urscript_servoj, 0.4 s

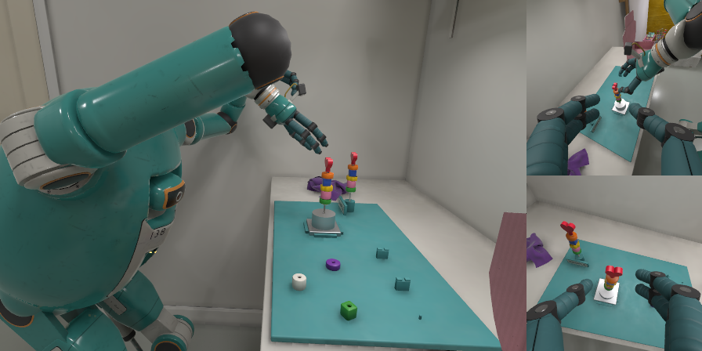R joints 141 30 -76 107 -111 95 -4, 480 115 237, 71 8 -70, 29 -94 18, 59, tips 0 -39 145, 12 37 146, -12 37 147. L joints 38 85 50 119 -58 84 -106, 396 279 364, 51 -68 -52, -86 -46 -23, 40, tips 0 29 146, 12 -28 147, -12 -28 147. Torso joints 369. Base. Camera 441 -626 362, -11 96 -27, 99 12 2
servoj([2.4646, 0.5151, -1.3261, 1.8712, -1.9309, 1.6559, -0.0629]) # right
rq_move(136) # right
set_thumb([0.000, -0.039, 0.145]) # right
set_index([0.012, 0.037, 0.146]) # right
set_middle([-0.012, 0.037, 0.147]) # right
servoj([0.6576, 1.4909, 0.8716, 2.0698, -1.0154, 1.4736, -1.8586]) # left
rq_move(174) # left
set_thumb([0.000, 0.029, 0.146]) # left
set_index([0.012, -0.028, 0.147]) # left
set_middle([-0.012, -0.028, 0.147]) # left
set_torso([0.369])
set_base([0.000, 0.000, 0.0000])

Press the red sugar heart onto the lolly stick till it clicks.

servoj([2.5463, 0.5932, -1.2369, 1.9879, -1.7837, 1.7390, -0.0094]) # right
rq_move(134) # right
set_index([0.012, 0.038, 0.146]) # right
set_middle([-0.012, 0.038, 0.147]) # right
servoj([0.6566, 1.4896, 0.8706, 2.0697, -1.0165, 1.4737, -1.8598]) # left
set_thumb([0.000, 0.029, 0.145]) # left
